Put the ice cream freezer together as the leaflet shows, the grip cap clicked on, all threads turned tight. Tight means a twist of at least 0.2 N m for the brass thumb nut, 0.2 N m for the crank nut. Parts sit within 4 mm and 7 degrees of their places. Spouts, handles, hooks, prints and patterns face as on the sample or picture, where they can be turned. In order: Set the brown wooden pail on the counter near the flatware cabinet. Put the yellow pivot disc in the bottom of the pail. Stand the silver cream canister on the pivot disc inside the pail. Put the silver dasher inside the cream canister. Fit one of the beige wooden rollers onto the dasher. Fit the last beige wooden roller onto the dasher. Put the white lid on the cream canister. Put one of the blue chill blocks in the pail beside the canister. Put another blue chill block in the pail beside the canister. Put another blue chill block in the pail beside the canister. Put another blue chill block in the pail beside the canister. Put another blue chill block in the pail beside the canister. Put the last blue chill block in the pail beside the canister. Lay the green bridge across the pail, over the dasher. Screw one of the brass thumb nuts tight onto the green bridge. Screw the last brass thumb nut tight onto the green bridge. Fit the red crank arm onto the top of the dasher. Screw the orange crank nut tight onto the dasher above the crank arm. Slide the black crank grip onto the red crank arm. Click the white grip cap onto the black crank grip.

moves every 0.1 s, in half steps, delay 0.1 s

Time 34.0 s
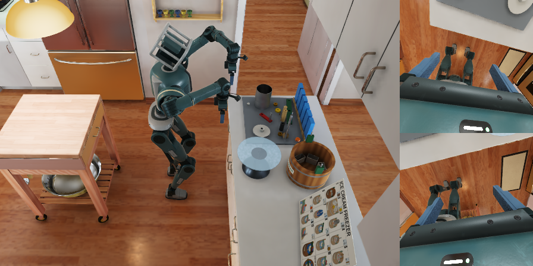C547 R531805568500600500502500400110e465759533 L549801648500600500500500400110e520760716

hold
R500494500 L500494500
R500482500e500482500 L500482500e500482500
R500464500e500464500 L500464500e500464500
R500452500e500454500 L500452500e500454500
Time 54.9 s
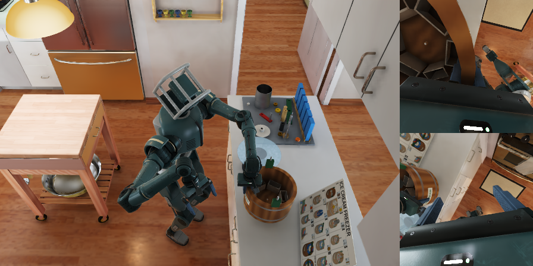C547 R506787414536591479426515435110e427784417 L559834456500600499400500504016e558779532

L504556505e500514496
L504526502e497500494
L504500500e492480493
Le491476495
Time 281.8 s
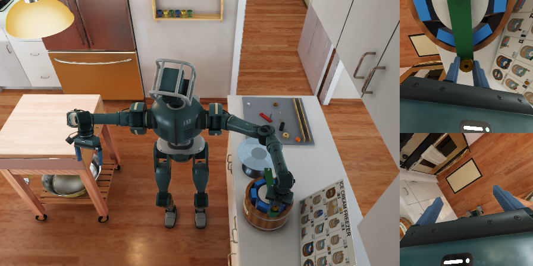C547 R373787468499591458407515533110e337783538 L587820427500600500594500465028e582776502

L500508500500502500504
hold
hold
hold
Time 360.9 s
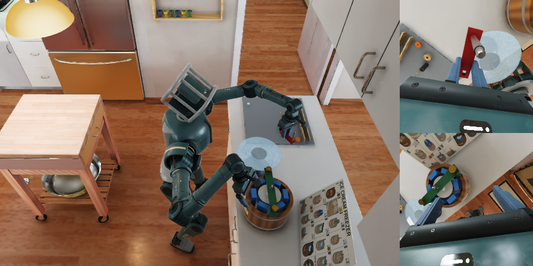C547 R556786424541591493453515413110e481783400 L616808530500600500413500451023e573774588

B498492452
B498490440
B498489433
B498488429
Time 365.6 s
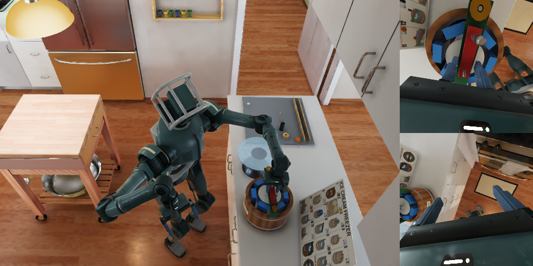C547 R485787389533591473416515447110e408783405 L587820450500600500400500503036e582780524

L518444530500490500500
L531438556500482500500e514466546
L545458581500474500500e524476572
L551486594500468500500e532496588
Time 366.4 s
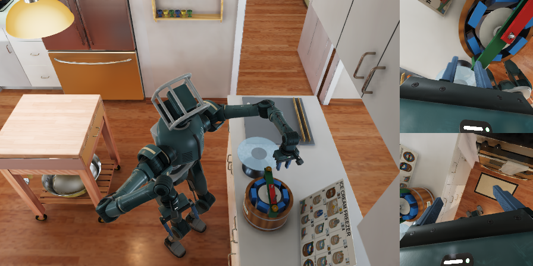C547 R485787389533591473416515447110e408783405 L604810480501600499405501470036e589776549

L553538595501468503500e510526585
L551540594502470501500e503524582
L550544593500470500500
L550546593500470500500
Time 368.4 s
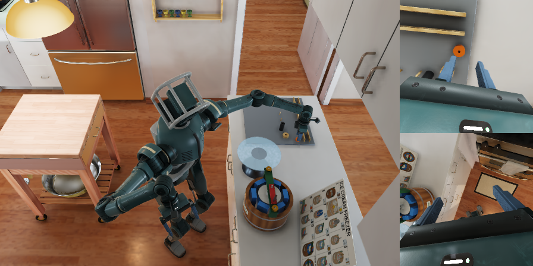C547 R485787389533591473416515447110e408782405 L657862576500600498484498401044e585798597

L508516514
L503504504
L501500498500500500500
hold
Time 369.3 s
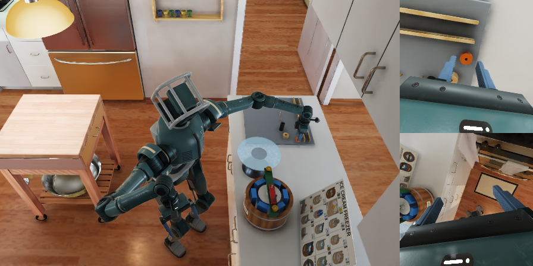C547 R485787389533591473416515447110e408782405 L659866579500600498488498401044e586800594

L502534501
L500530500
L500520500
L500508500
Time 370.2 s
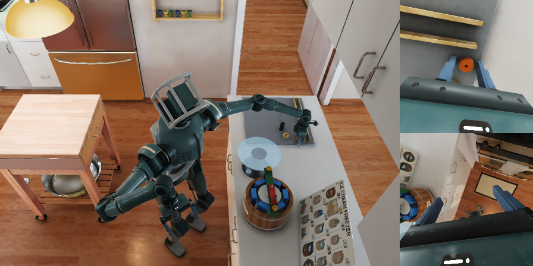C547 R485787389533591473416515447110e408782405 L659873579500600498489498401042e586803593

hold
hold
hold
hold
L500500500500500500490
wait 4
R512504507506504497460 L498486495500498500500
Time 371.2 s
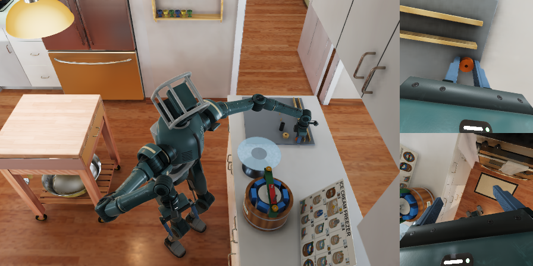C547 R485787389533591473416515447110e408782405 L659873579500600498489498401029e586803593

R529510514515506492460 L493468487500496500500
R556520523531512485460 L481448464500490500500
R577528535543518480460 L469438444500482500500
R592534544551522478460 L460434428500478500500
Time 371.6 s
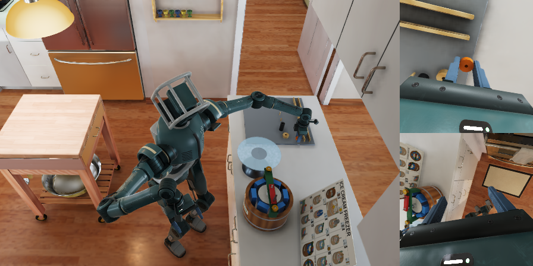C547 R494789393538591486415529457086e410781404 L656865574500600499495499400029e585801596

R597532544555522478460 L456440421499476502500
R600532546559522480460 L455444419499476502500
R600532546561522483467e539500487 L454448418499474502500e503482495
R602532547562522486500 L451450414500474500500
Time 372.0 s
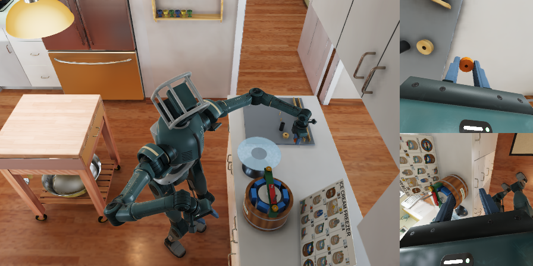C547 R515797403551584515416553488050e418782401 L647852557500600499512499401029e583797599

R600528546562520486500 L449452413500474500500
R599528545563518489500 L452452412499474502500
R600528543564516491500 L452454412499472502500
R600526543563514493500 L452456412499472502500
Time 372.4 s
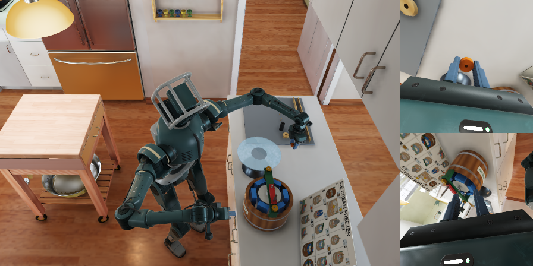C547 R536803412562566543421556527030e428784398 L636841539500600499531499405029e585794596

R599526545565512494500e571534491 L450456411499474502500e517480457
R597526544565508497500 L450458411500474500500
R596526541564506499500 L450456411500472500500
R597524539564504499500 L450458411499472502500
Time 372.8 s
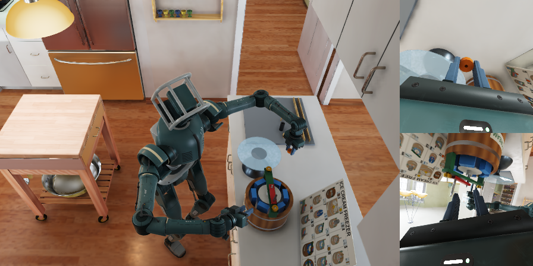C547 R557808422567539564425537555030e444791395 L625832520500600500550499413029e589790587

R596526541565502501500 L450458411499472502500
R589524537563500502500 L450460411500474500500
R582520533556498501500 L450460411500474500500
R560514524540496501500 L450460411500472500500
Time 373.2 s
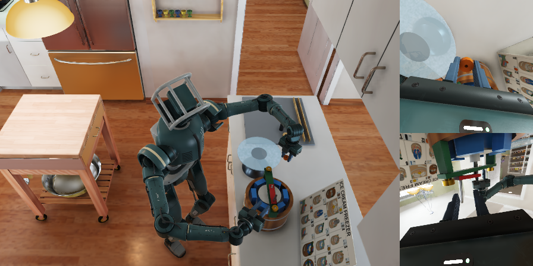C547 R577813429567507574425507566030e464806399 L614823501500600500566500425029e592786573

R537510516525498500500 L450460409500472500500e499468422
R517504507512500500500 L448462408498472499500e494468419
L449466410498472499500e488472418
L447468410499472502500e481474414
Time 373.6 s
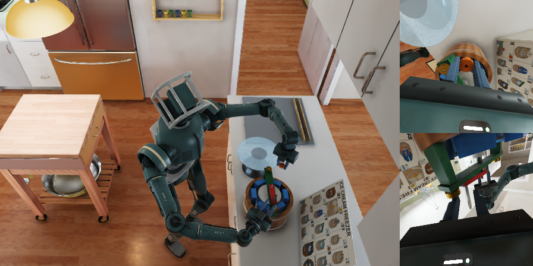C547 R584815432565494576424495565030e475813404 L603815481500600500580500440029e592780556

L450468409499474502500e472460417
L449478410500474500500e467462418
L452486417498474499500
L465504438498482499500
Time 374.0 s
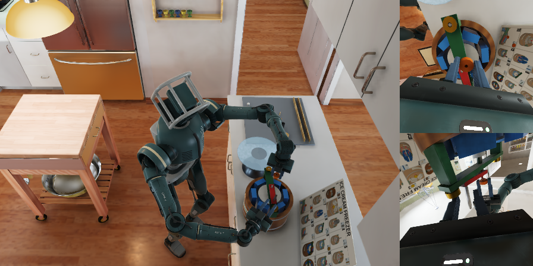C547 R584815432565494575424496565030e475813404 L591809462499600500591501458029e586773537

R500500500 L482514465500490500500
L493512487
L497504496500498500500
hold
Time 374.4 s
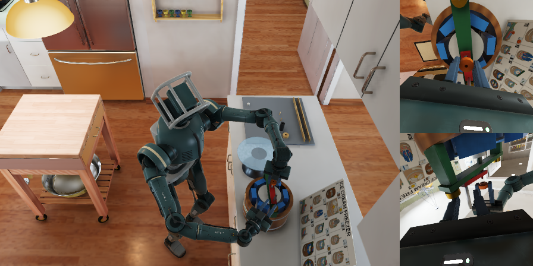C547 R584815432565494575424496565030e474813404 L588811455500600500593500464029e582773528

hold
R505496507504500500500
R512494516
R519494524504500500500
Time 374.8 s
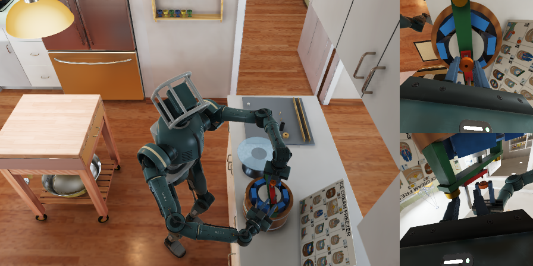C547 R585815433565493575424494565030e475814404 L588811455500600500593500465029e582773528

R522496526
R520498522
R515498518
R510498510
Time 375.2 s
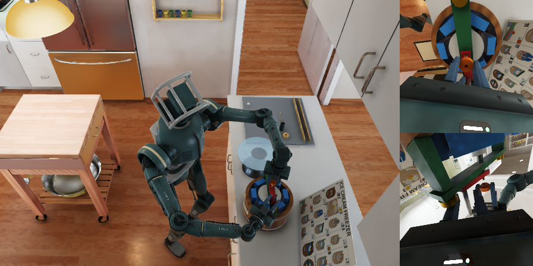C547 R589814438565492575424493565030e478814406 L588811455500600500593500464029e582773528

hold
hold
R498500499500500500477
hold
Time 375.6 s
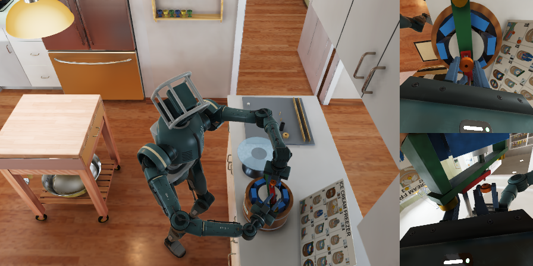C547 R590814439565492575424493565030e480814407 L588811455500600500593500464029e582773528

hold
hold
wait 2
R500500500500500500497
R502500501497500501500
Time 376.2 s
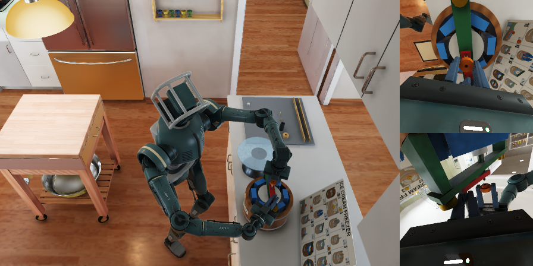C547 R590814439565492575424493565009e479814407 L588811455500600500593500464029e582773528

R502498501494498499500
R503496504491496500500
R503494504489496499500
R504494502489496499500
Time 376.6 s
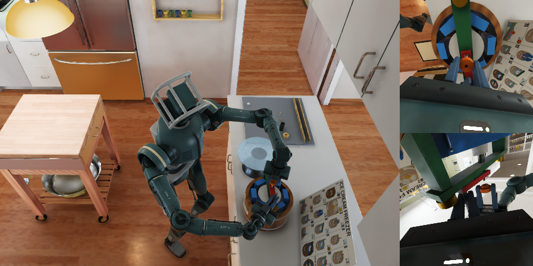C547 R590813439564496577423496564009e480813407 L588811455500600500593500464029e582773528

R502496501491496500500
hold
hold
hold
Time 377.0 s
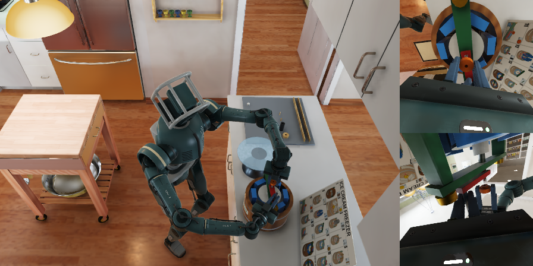C547 R591812440563499578422500563009e482810407 L588811455500600500593500464029e582773528

L500508500498502499500
L500516500
L500520500
L500520500
L500520500
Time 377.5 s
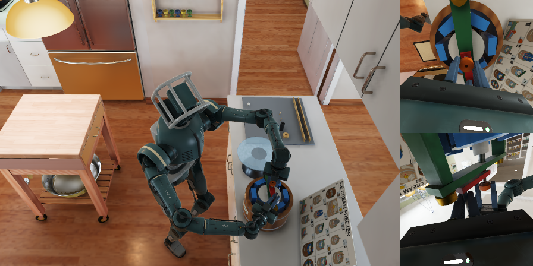C547 R591812440563499578422500563009e482810407 L588813455500600500593500464029e583774529

L500516500
L500510500
hold
hold
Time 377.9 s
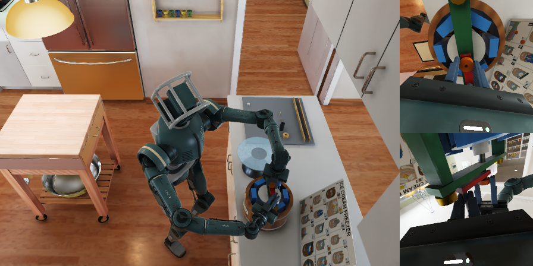C547 R591812440563499578422500563009e482810407 L588816455500600499593500464029e584776529

L500504500500516500500
L500504500500536500500
L500504500500562500500
L502504501500586500500e500502500
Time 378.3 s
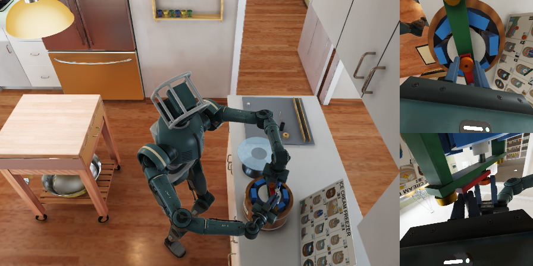C547 R590812440563499578422500563009e482810407 L587816455500600499588499453029e584776529

L502504501500600500500
L501504498500604500500
L501504498501606498500
L500504500501606498500e502502501
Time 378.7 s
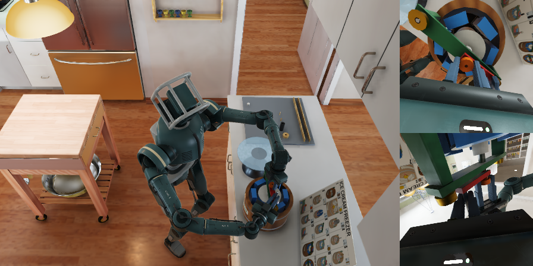C547 R590812440563499578422500563009e482811407 L588816455500600499538499408029e584777529

L500504500501606498500
L502504501500606500500
L502504501500606500500
L502504501501606498500
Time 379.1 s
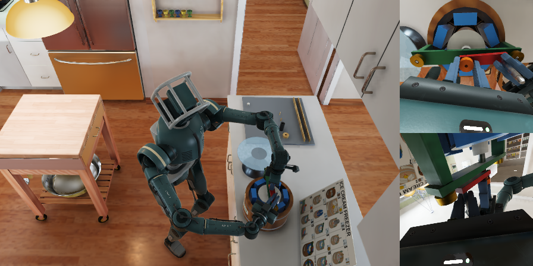C547 R590812440562499578422500562009e482810407 L587816455500600499462499407029e584778529

L500504500501606498500e500502500
R501500498 L501504498501606498500
L503504499501608498500
L502504501501606498500
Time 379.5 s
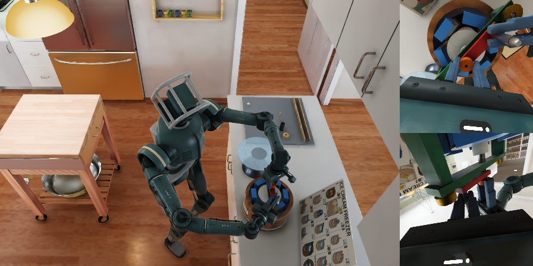C547 R590812440562499578422500562009e482810407 L587816455500600499408500461029e584779529

L502504501501606498500e501502503
L502504501501606498500
L503504499501606498500
L503504499501606498500
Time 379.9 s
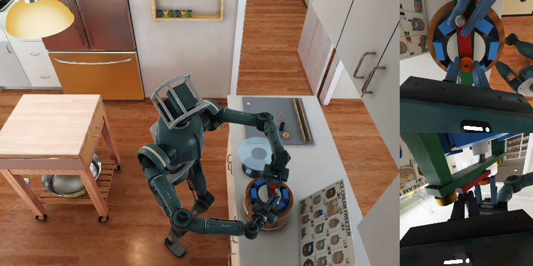C547 R591812440562499578422500562009e482810407 L587816455500600499407500536029e584780529

L502504501499606497500e501500503
Re500494500 L502504501498606499500
L503504499500606500500
L503504499501606498500
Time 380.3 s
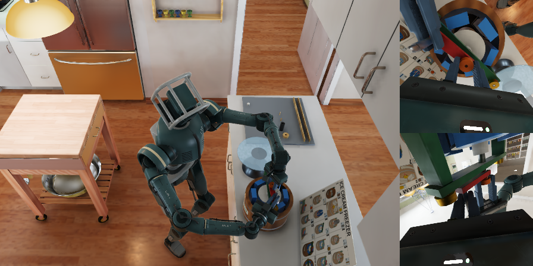C547 R591812440563499578422500563009e482810407 L587816455500600499459501591029e584780529

L500504500501606498500
L500504500501606498500
L502504501500606500500
L502504501500604500500
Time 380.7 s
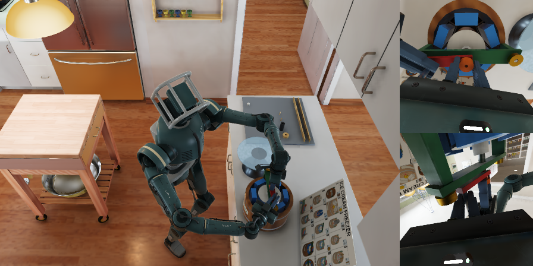C547 R591812440563499578422500563009e482810407 L588816455500600500536500593029e585782528

L500504500501602498500
L501504498501596498500e499498502
L501504498500574500500
L502504501500548500500
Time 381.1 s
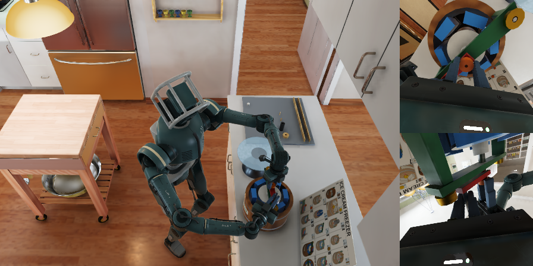C547 R590812440563499578422500563009e482810407 L587817455500600499590500544029e585782528

L500504500500524500500
hold
hold
L501504498500500500510
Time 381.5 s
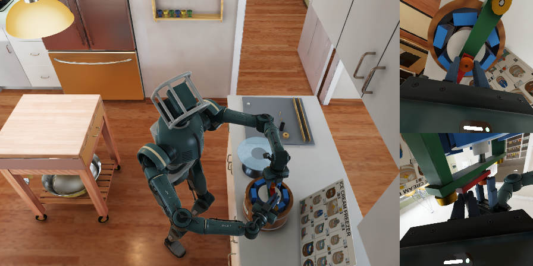C547 R591812440563499578422500563009e482810407 L588817455500600499597500523029e585782528

hold
hold
L500498500
L500498500500496500500
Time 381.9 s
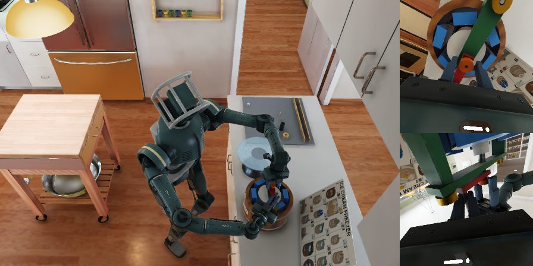C547 R591812440563499578422500563009e482810407 L588817455500600499597500523039e585783528

L500498500500484500500
L500500500500466500500
L500500500500438500500
L500500500500412500500e499496502
